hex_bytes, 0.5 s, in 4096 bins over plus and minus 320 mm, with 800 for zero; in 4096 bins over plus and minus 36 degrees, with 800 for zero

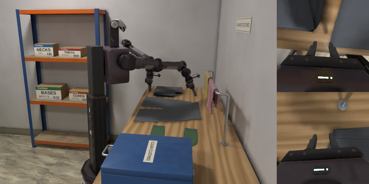R 500 602 2160, 41 91 -7, -15 0 -99, 40. L 108 612 2336, 1 100 0, -16 0 -99, 39. Base. Camera 674, 0 26 97, 100 0 0

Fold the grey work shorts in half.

7ED8448247E07F280FA3F7F482C8097F87FE80DA4A800800800
